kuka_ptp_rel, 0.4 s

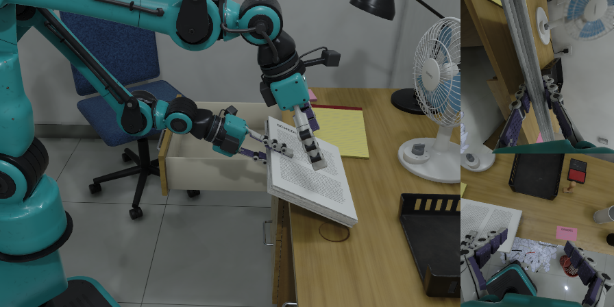R joints 45 7 101 0 65 0, 438 -586 1043, 30 -30 -91, -71 -70 0, 114. L joints -48 44 142 -8 25 99, 565 -396 873, 65 -63 -42, 30 -29 91, 23. Torso joints 41. Camera -178 -1036 1519, 56 62 -55, 74 -67 -1

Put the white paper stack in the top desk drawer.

L: PTP_REL {A1 5.99, A2 -2.81, A3 2.79, A4 13.87, A5 -0.11, A6 -15.10}
L: GRIP(0.0)
